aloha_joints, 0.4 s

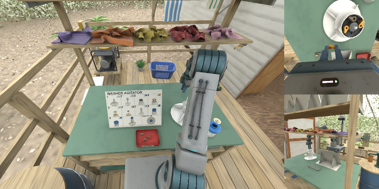R joints 18 40 -5 85 4 55 -112, 604 -210 241, 1 1 -100, -100 5 -1, 21. Torso joints 611. Base. Camera 5 145 824, 70 -4 -71, -6 -100 0
[0.317, 0.690, -0.084, 1.481, 0.078, 0.966, -1.948, 0.19, 0.611, 0.000, 0.000, 0.000]

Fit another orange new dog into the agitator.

[0.361, 0.549, -0.148, 1.690, 0.110, 0.906, -1.952, 0.00, 0.612, 0.000, 0.000, 0.000]
